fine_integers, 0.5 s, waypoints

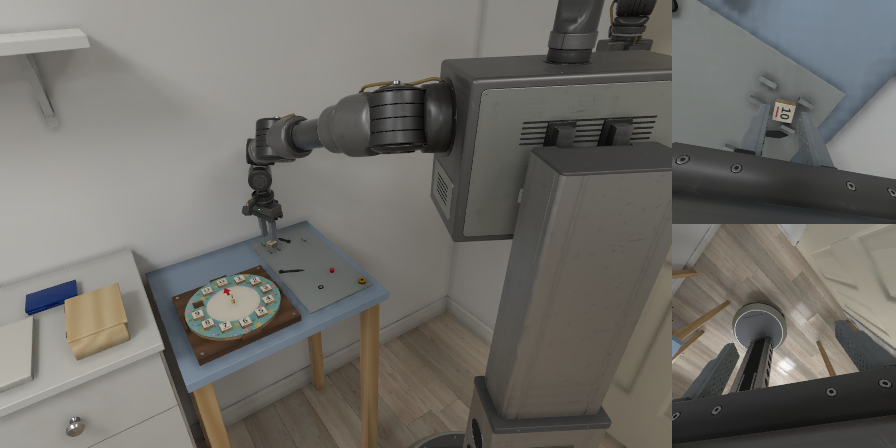R 454 -358 487, 0 0 -100, 0 -100 0, 110. L 536 590 52, 0 -1 -100, 66 75 0, 32. Camera -621 376 755, 86 -1 -50, -3 -100 -4
45449,-35810,48674,31409,-5,-2,11000,53640,58993,5229,11099,29361,-89,3190

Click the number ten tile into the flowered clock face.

45356,-35783,48706,31413,-10,1,11000,54385,58660,4511,11008,29387,3,3190
